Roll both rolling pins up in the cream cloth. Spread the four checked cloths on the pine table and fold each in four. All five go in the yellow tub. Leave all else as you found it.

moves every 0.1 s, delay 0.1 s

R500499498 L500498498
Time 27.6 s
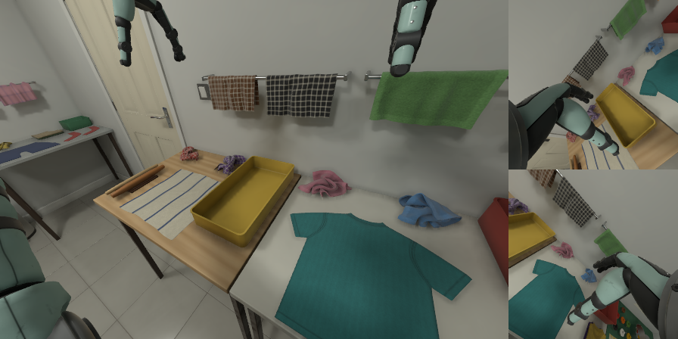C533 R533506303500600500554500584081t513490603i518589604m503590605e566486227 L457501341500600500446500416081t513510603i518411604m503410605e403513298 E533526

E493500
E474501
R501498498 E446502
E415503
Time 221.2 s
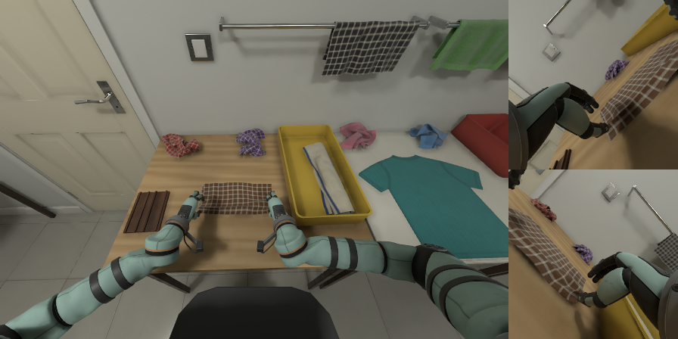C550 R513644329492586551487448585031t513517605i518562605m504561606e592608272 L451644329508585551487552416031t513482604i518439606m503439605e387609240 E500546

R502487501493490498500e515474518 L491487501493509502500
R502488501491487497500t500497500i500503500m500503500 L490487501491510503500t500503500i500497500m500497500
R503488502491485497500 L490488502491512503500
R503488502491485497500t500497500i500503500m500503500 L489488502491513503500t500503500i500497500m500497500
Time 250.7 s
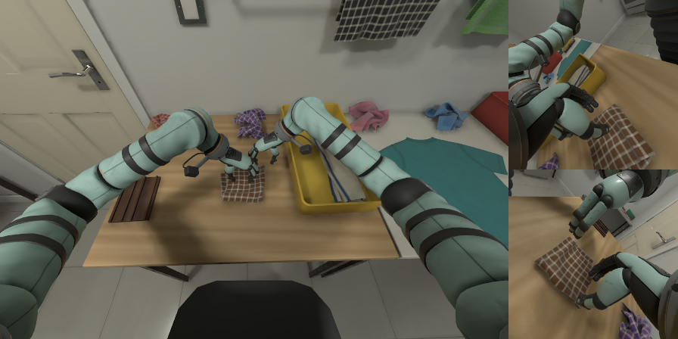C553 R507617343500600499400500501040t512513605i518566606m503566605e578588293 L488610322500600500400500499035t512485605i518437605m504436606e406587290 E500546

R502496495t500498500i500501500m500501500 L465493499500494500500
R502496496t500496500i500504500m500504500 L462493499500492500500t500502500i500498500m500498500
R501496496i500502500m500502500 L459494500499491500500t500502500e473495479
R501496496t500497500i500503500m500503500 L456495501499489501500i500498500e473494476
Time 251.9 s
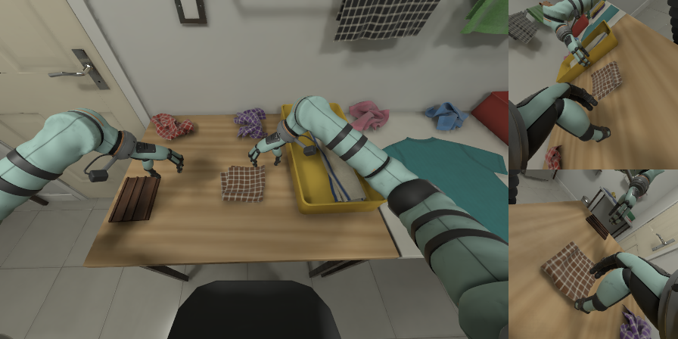C553 R508615339500600499400500501051t512507605i518571606m503572605e581588292 L439606325500600500409500459044t512489605i518433605m503432606e373576261 E500546

L501498499500499500500
hold
hold
hold
hold
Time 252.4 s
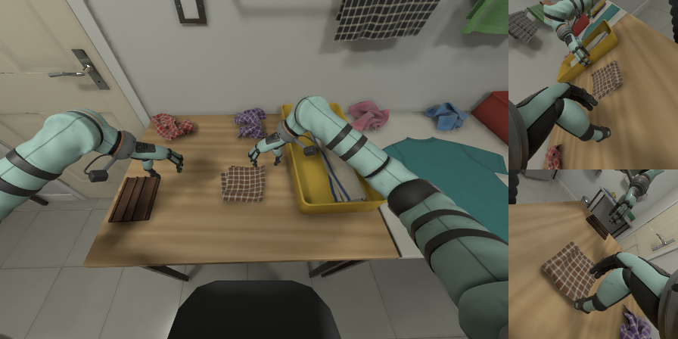C553 R508615339500600499400500501051t512507605i518571606m503572605e581588292 L439606325500600500409500458044t512489605i518433605m503432606e373576261 E500546

R502499499 L502498499
hold
R502498499 L502499499
hold
hold
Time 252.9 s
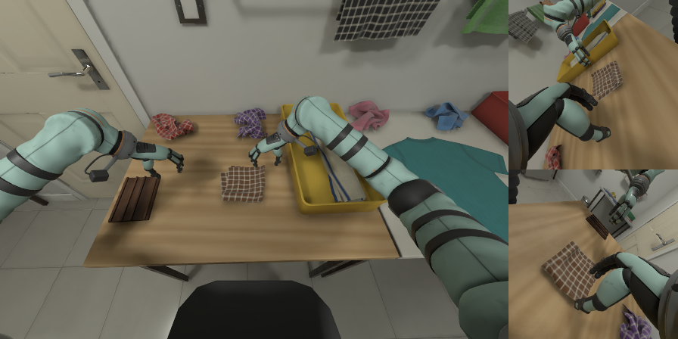C553 R508615339500600499400500501051t512507605i518571606m503572605e581588292 L439606325500600500409500458044t512489605i518433605m503432606e373576261 E500546

hold
R499499498500504500500
R497499497501508500500i500501500
R496499495501512500500i500500499
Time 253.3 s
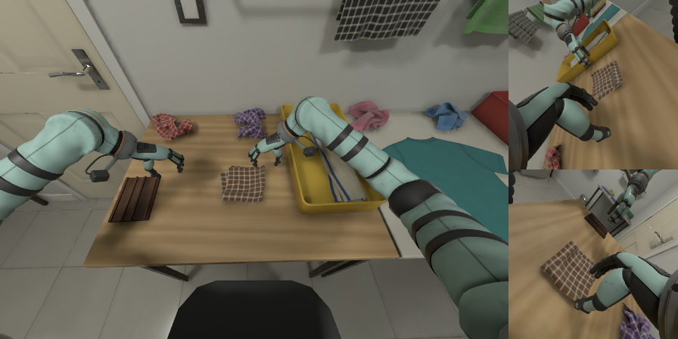C553 R507615339500600499400500505052t512507605i518571606m503572605e582588292 L439606325500600500409500458044t512489605i518433605m503432606e373576261 E500546

R495500494500515500500i500501500
R494500494500515500500i500499500m500499500
R493500493500515500500
R494501493500516500500i500499500
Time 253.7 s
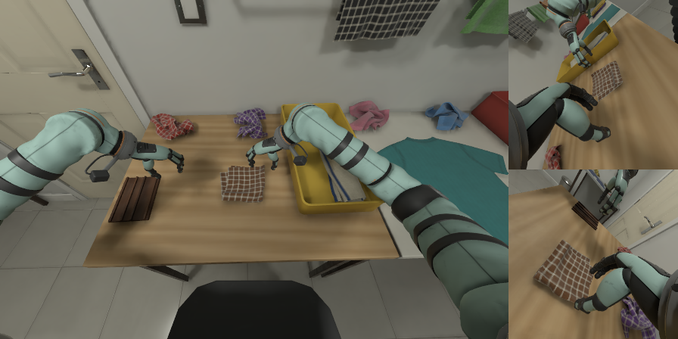C553 R505615337500600500404500527052t512507605i518572606m503572605e583590290 L439606325500600500409500458044t512489605i518433605m503432606e373576261 E500546

R494502493500516501500e498509494
R494502493500516501500e496509494
R494502493500516500500e496507496
R495502493500515500500t500501500e495507497
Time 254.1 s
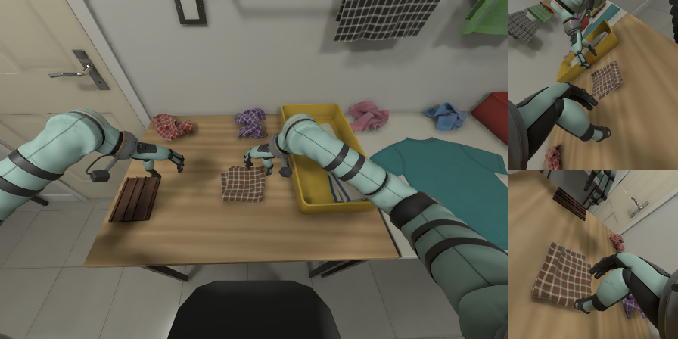C553 R502617334500600499413500550051t512507605i518571606m503571605e583593288 L439607325500600500409500458044t512489605i518433605m503432606e373576261 E500546

R495503493500515500500
R494503493500516500500
R494503492500516500500
R495505492501516500500
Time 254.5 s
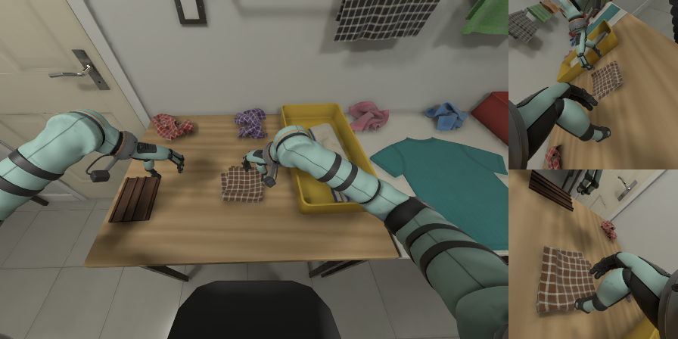C553 R499619332499600499428500569050t512508605i518571606m503571605e580596286 L439607325500600500409500458044t512489605i518433605m503432606e373576261 E500546

R494506492501515500500
R494507492500515500500
R495508492500516500500
R495510492500516500500 L501498499
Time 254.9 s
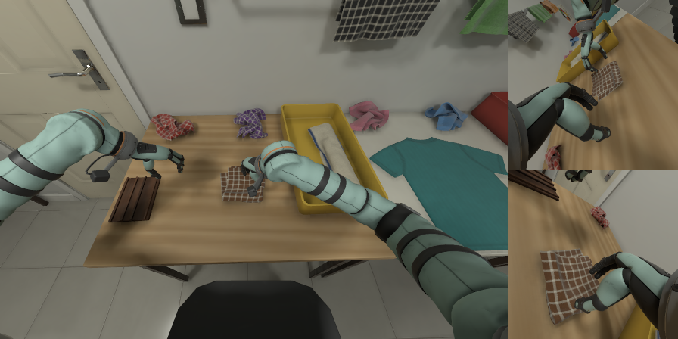C553 R496622329499600500444500583050t512508605i518571606m503571605e576600284 L439607325500600500409500458044t512489605i518433605m503432606e373576261 E500546

R495511491500516500500
R495511491500516499500
R495511491500515499500
R496509493500512500500
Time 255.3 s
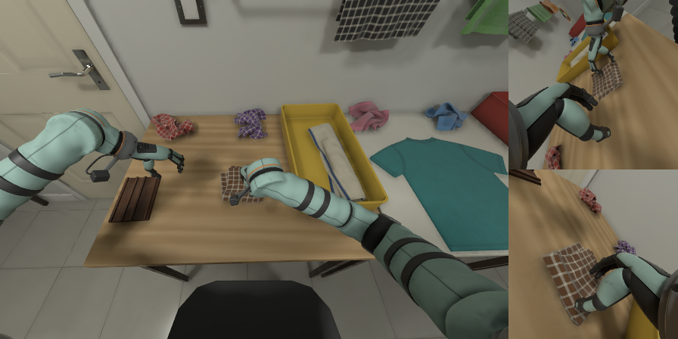C553 R493628325500600500469500595050t512508605i518571606m503571605e569606280 L439606325500600500409500458044t512489605i518433605m503432606e373576261 E500546

R498506495500508500500
R499502497501504500500
hold
R501499499500500500500
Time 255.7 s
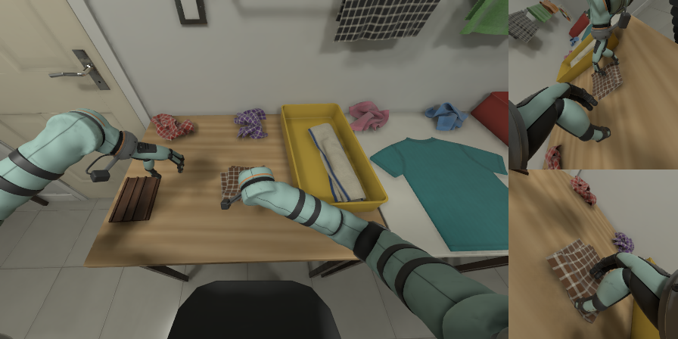C553 R492631324500600500480500598050t512508605i518571606m503571605e565610277 L439606325500600500409500458044t512489605i518433605m503432606e374576261 E500546

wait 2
R501500498
R502502496
R502503496
R502505497
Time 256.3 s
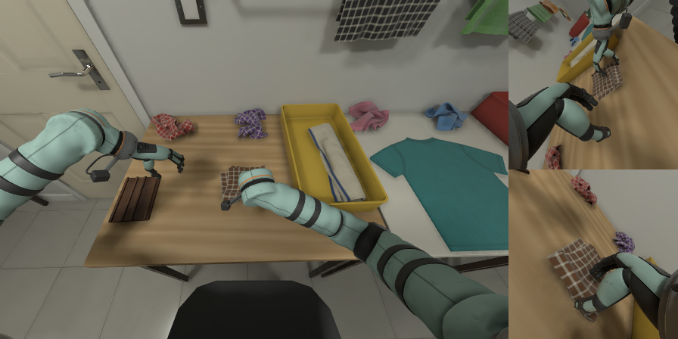C553 R492632323500600500480500598050t512508605i518571606m503571605e565610277 L439606325500600500409500458044t512489605i518433605m503432606e374576261 E500546

R502506498
R501506499
R501504499
R501503499
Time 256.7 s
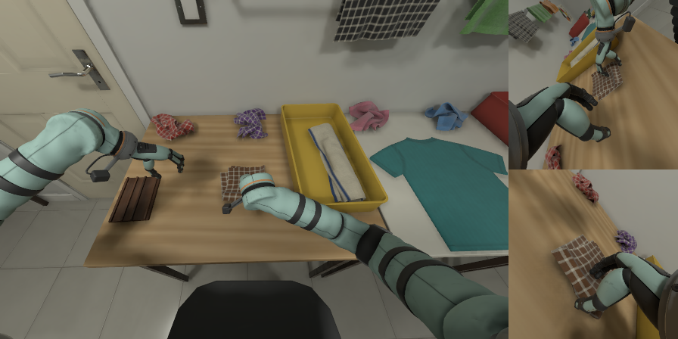C553 R493635323500600500480500598050t512508605i518571606m503571605e566611276 L439606325500600500409500458044t512489605i518433605m503432606e374576261 E500546

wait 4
R501499499
Rt500502500i500499500m500499500
R500500499t501507500i500495500m500497500
Rt500502500i500499500m500499500
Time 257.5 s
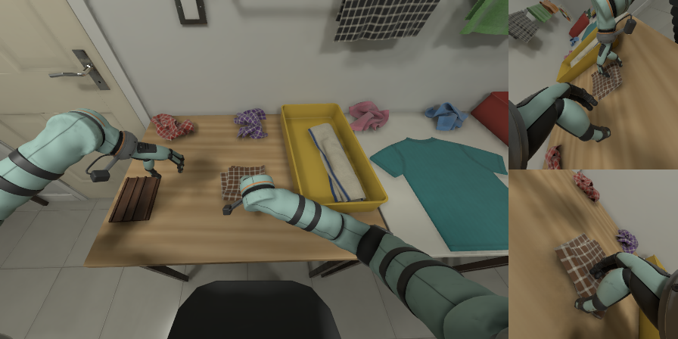C553 R493636323500600500480500598049t512509605i518571605m503571605e566611276 L439606325500600500409500458044t512489605i518433605m503432606e374576261 E500546

R501499499t501508499i500494499m500496499
Rt500500499i500499500m500499500
Rt500505499i500496500m500498500
Rt500512498i500491499m500495500
R501500499t501518497i500487498m500493499
Rt502521495i499485497m500491499
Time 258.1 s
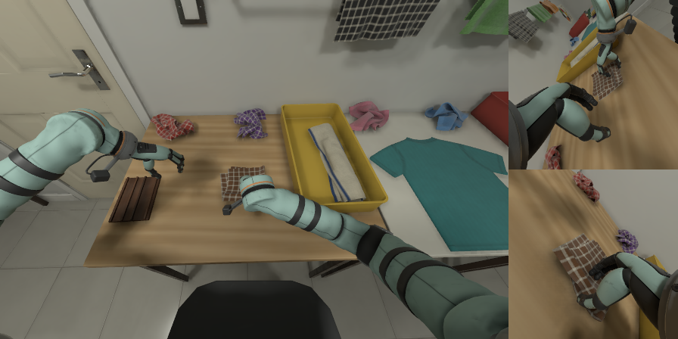C553 R493636323500600500480500598036t513517604i518565605m503567605e566611276 L439606325500600500409500458044t512489605i518433605m503432606e374576261 E500546

Rt501512497i500491498m500493499
Rt500504500i500496500m500495500
Rt499497502i500500501m500497500
Rt499494503i500502502
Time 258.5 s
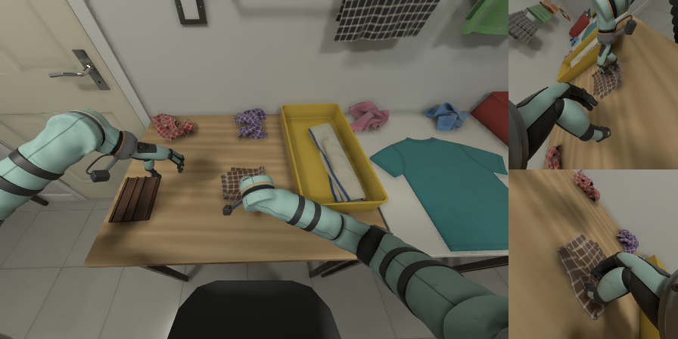C553 R493636323500600500480500598008t514534601i518552603m503558604e566611276 L439606325500600500409500458044t512489605i518433605m503432606e374576261 E500546

Rm500498501
R501500500t499496502
hold
R501500499t500498501
Rt500496501i500504501m500501501
Rt500493501i500506501m500503501
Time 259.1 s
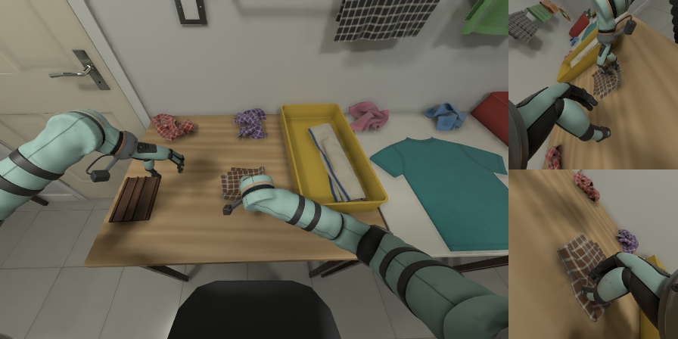C553 R493636323500600500480500598014t513527604i517553604m503556605e566611276 L439606325500600500409500458044t512489605i518433605m503432606e374576261 E500546

Rt500492501i500507501
Rt500493500i500507501m500504501
Rt500494500
R501500500t500497500i501506501m500503501
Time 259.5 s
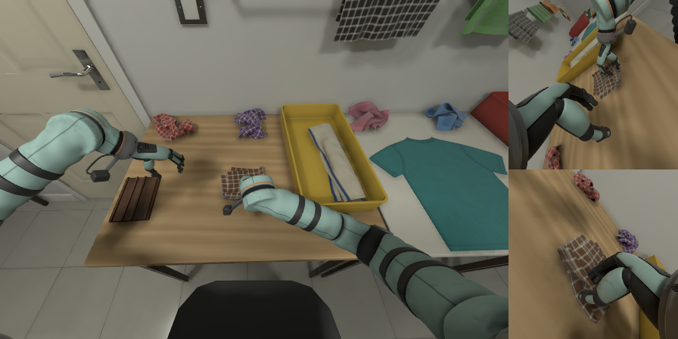C553 R493636323500600500480500598025t513520605i517557605m503558605e566611276 L439606325500600500409500458044t512489605i518433605m503432606e374576261 E500546

Rt500499500m500503501
Rt500505499i500499500m500499500
Rt500510498i500496499m500497499
Rt501514497i500493498m500496499
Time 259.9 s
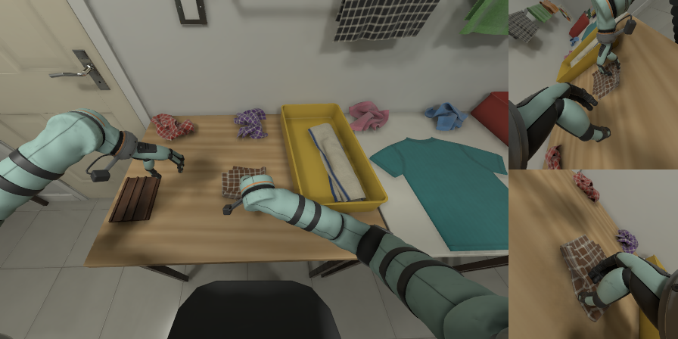C553 R493636323500600500480500598026t513520604i518558605m504559605e566611276 L439606325500600500409500458044t512489605i518433605m503432606e374576261 E500546

Rt501512497i500493498m500496499
Rt501514496i500490498m500495499
Rt501512496i500491498m500495499
Rt501515494i499489496m500494498
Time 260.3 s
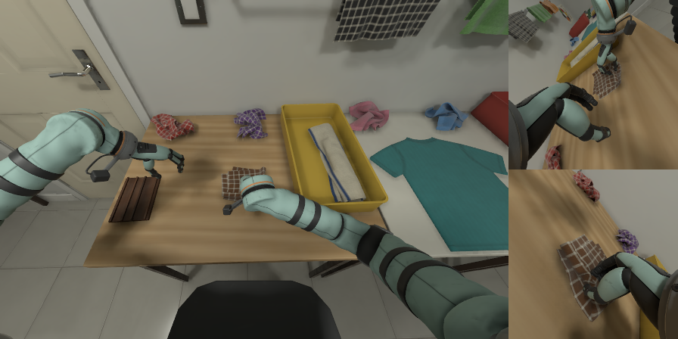C553 R493636323500600500480500598004t514535601i518550603m504553604e566611276 L439606325500600500409500458044t512489605i518433605m503432606e374576261 E500546

Rt501511496i499491497m500495499
Rt501507497i500493498
R500500500t500504499i500495499m500498500
Rt500501500i500497499m500499500
R501500499t500499501i500499500m500500501
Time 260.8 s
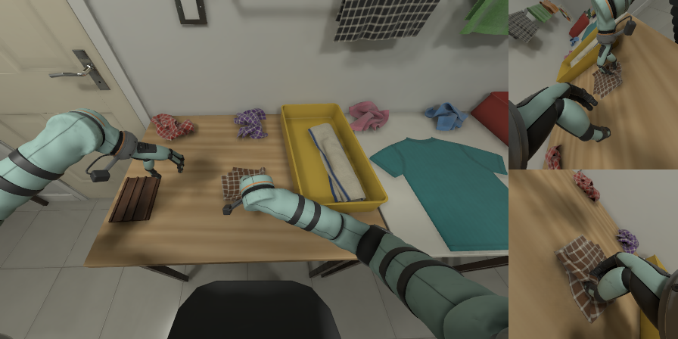C553 R493636323500600500480500598000t514536601i517548604m503550603e566611276 L439606325500600500409500458044t512489605i518433605m503432606e373576261 E500546

Rt500499501
hold
Rt500506498i500496499m500498500
Rt501511496i500493498m500497499
Rt502519491i499487495m500494498
Rt503521489i499485494m500493497
R501500499t503524487i499483492m500492497
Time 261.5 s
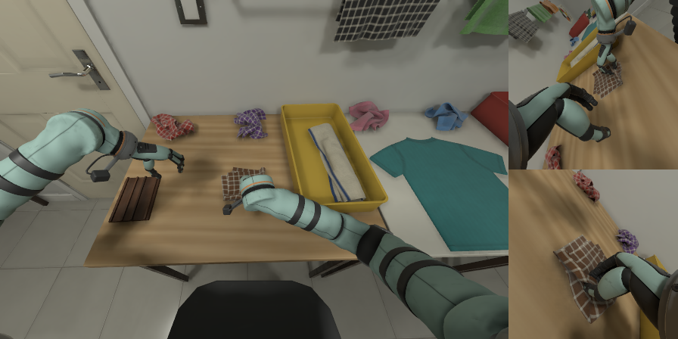C553 R493636323500600500480500598000t514535602i517547604m503548603e566611276 L439606325500600500409500458044t512489605i518433605m503432606e374576261 E500546

Rt503525486i499482492
Rt503526485i499481491m501492497
hold
Rt504527484i499480490m501492496
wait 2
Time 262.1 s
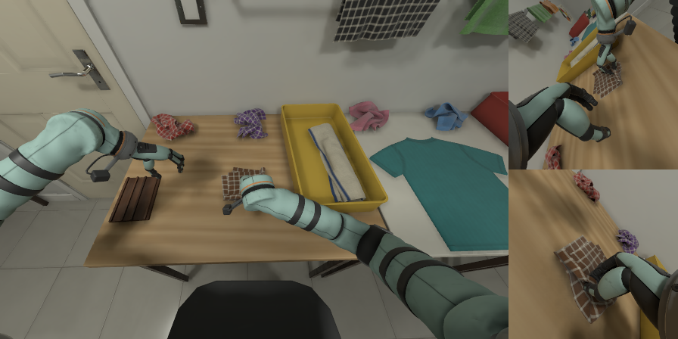C553 R493636323500600500480500598000t513535602i517547604m504546604e566611276 L439606325500600500409500458044t512489605i518433605m503432606e374576261 E500546

hold
hold
R500499499
R500498499
R501497499
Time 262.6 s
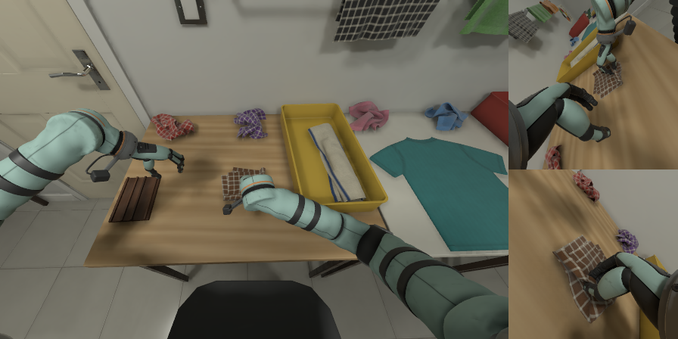C553 R493636323500600500480500598000t514535602i518547604m504546603e566611276 L439606325500600500409500458044t512489605i518433605m503432606e373576261 E500546

R501496499
R501494499
R501493499
R501492499
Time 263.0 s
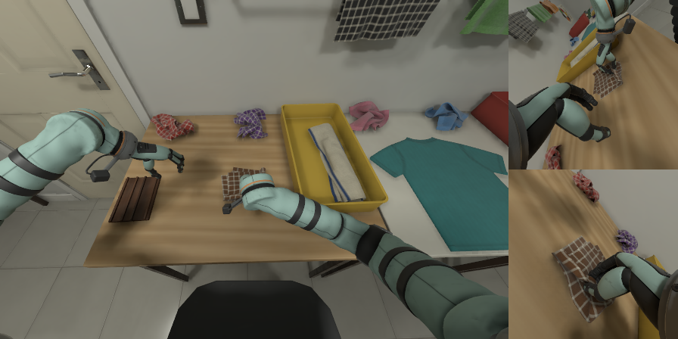C553 R493635323500600500480500598000t514535602i518547604m504546603e566611276 L439606325500600500409500458044t512489605i518433605m503432606e374576261 E500546

R501490499
R501487500
R501485499
R500484499
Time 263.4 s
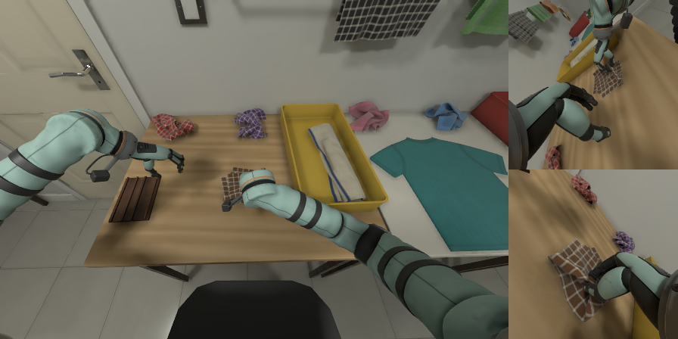C553 R493631323500600500480500598000t514535602i518547604m504546603e565611276 L439606325500600500409500458044t512489605i518433605m503432606e374576261 E500546

R500484499
R501489499
hold
hold
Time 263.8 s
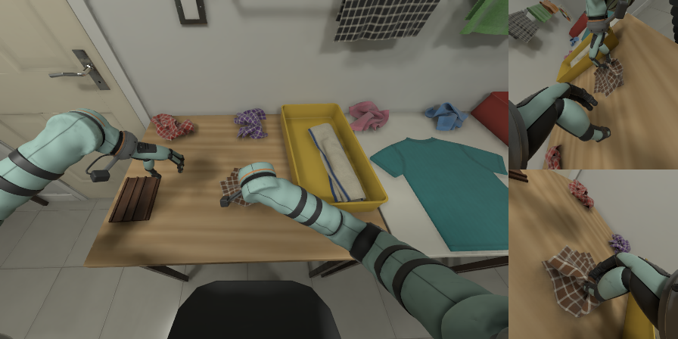C553 R493625323500600500480500598000t514535602i518547604m504546603e563610277 L439606325500600500409500458044t512489605i518433605m503432606e374576261 E500546

hold
hold
R501489500501498500500
R502479501502495501500e504492509
R503470503503492501500
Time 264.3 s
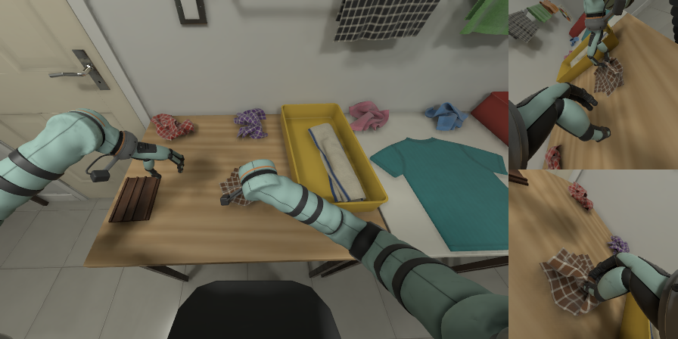C553 R493622323500600501477499597000t514535602i518547604m504546603e563610277 L439606325500600500409500458044t512489605i518433605m503432606e374576261 E500546

R504463505505490501500
R504461505506490502500
R504461505506490503500
R504461506506490503500
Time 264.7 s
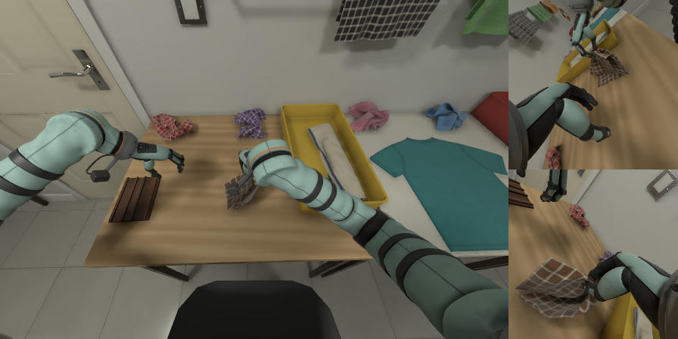C553 R494607326497600508463491593000t514535602i518547604m504546603e565605283 L439607325500600500409500458044t512489605i518433605m503432606e374576261 E500546

R504461506506491503500
R505461507506491504500
R505461507507490504500
R505462508507491505500
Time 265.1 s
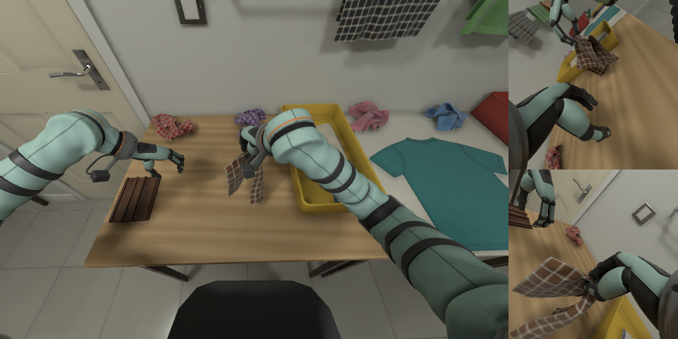C553 R495590330490598517451480585000t514535602i518547604m504546603e568598289 L439607325500600500409500458044t512489605i518433605m503432606e374576261 E500546

R505462508507491506500
R506462509508491506500
R506462509508491507500
R506462509508491507500
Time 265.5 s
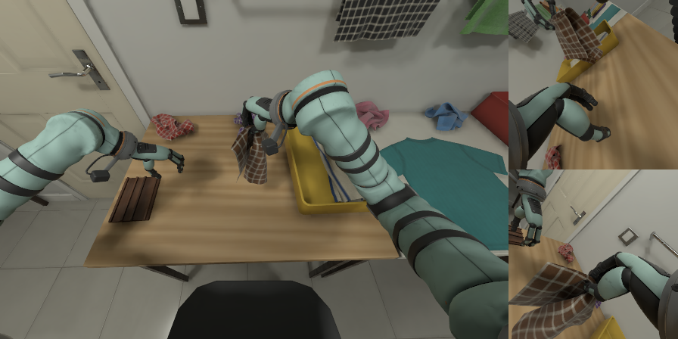C553 R497573334478594526442467574000t514535602i518547604m504545603e572591293 L439606325500600500409500458044t512489605i518433605m503432606e373576261 E500546

R506462510509492508500
R507463511509492508500
R507465511509492508500e499496502
R505471509507493507500t503527485e496499501
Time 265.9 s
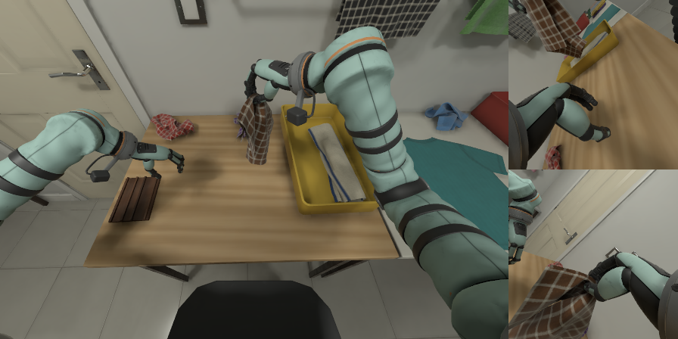C553 R499557340464587534437451561000t514536602i518547604m504545603e574586295 L439606325500600500409500458044t512489605i518433605m503432606e373576261 E500546

R504479506505495506500e498499501
R503489502
R502496500501500501500m500492497
hold
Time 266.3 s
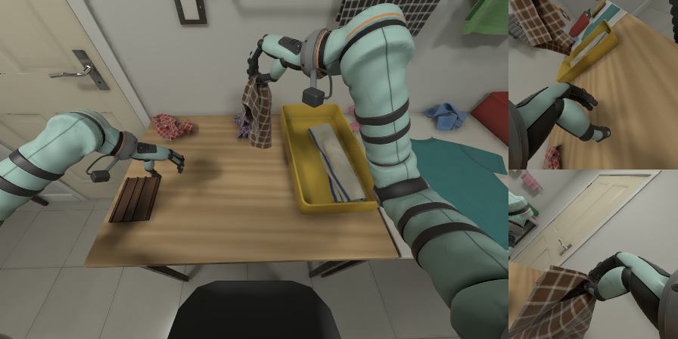C553 R500549342456582536437443553000t514536603i518547605m504545603e574585296 L439607325500600500409500458044t512489605i518433605m503432606e373576261 E500546

Rt503527484i498479490
Rm501492496
Rt504528484
Ri499478489m501492496
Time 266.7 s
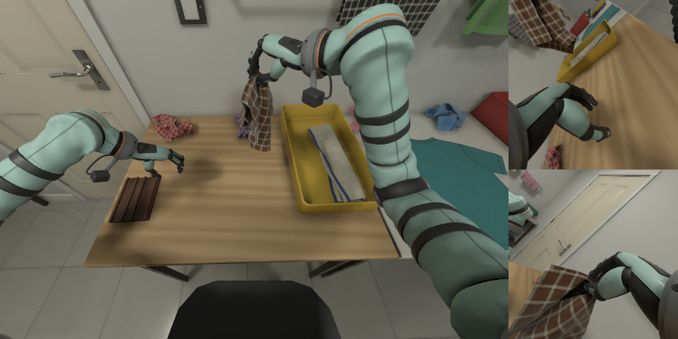C553 R500549342456582537438443553000t513535603i518547605m503545604e574585296 L439607325500600500409500458044t512489605i518433605m503432606e373576261 E500546

hold
R501499498i499478489
hold
E500493
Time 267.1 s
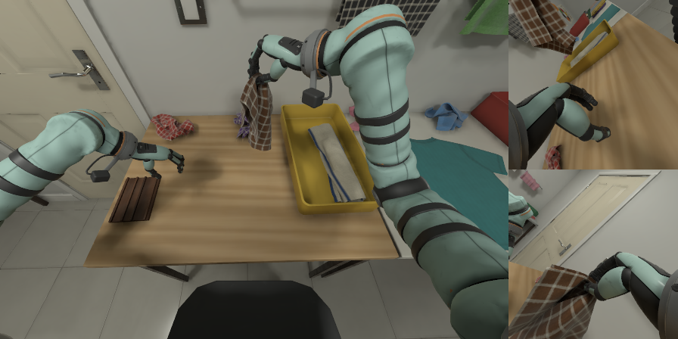C553 R500550342456582537438443553000t513535603i517547605m503545604e574585296 L439607325500600500409500458044t512489605i518433605m503432606e373576261 E500546

Rt504529483 E500481
Rm501491496 E500474
hold
hold
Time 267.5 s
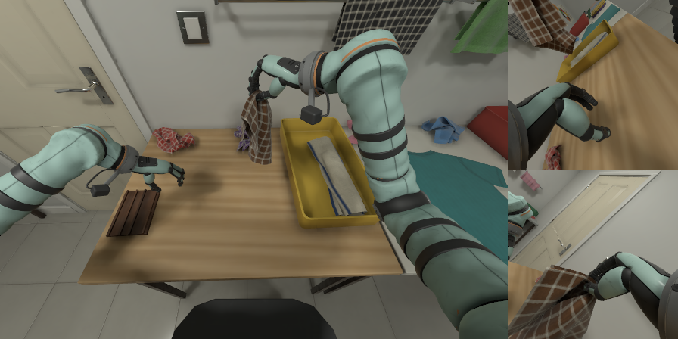C549 R500551341456582537438443553000t513535603i517547605m503544604e574587295 L439608324500600500409500458044t512489605i518433605m503432606e373578260 E500541

Rt504530483
hold
hold
Ri499477488m502491495
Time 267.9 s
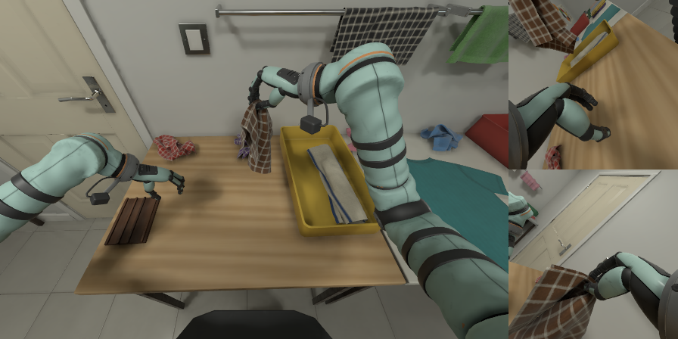C548 R500551341456582537438443554000t513535603i517547605m502544604e574587295 L439608324500600500409500458044t512489605i518433605m503432606e373578260 E500540

hold
hold
hold
hold
